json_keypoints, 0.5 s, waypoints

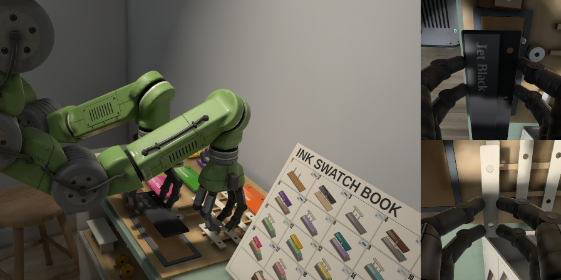R 457 -218 811, 0 0 -100, 100 0 0, 10, tips 18 -13 145, 18 13 145, -18 13 145, -18 -13 145. L 350 -98 823, 0 0 -100, 100 0 0, 52, tips 18 34 147, 18 -35 146, -18 -34 146, -18 34 146. Base. Camera -12 -978 1368, 46 80 -38, 88 -48 5
{"right": {"points": [457.0, -217.3, 930.9, 441.7, -217.5, 810.9, 472.0, -217.5, 810.9], "thumb": [18.4, -12.9, 145.4], "index": [18.4, 13.4, 145.2], "middle": [-18.4, 13.0, 145.2], "ring": [-18.4, -13.4, 145.2]}, "left": {"points": [350.5, -98.1, 943.2, 386.3, -98.0, 823.1, 313.9, -98.2, 823.3], "thumb": [18.4, 33.7, 146.8], "index": [18.4, -34.7, 146.2], "middle": [-18.4, -34.2, 146.3], "ring": [-18.4, 34.3, 146.5]}, "base": [0.0, 0.0, 0.000]}

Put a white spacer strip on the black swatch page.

{"right": {"points": [457.0, -217.2, 930.9, 446.8, -217.5, 810.9, 466.8, -217.5, 810.9], "thumb": [18.4, 10.8, 132.2], "index": [18.4, -21.1, 124.0], "middle": [-18.4, -22.1, 123.6], "ring": [-18.4, 21.4, 123.7]}, "left": {"points": [363.8, -91.3, 936.5, 392.0, -91.5, 816.3, 334.0, -90.8, 816.7], "thumb": [18.4, 18.4, 143.3], "index": [18.4, -13.3, 141.3], "middle": [-18.4, -12.8, 141.1], "ring": [-18.4, 13.9, 141.9]}, "base": [0.1, -0.1, 0.000]}
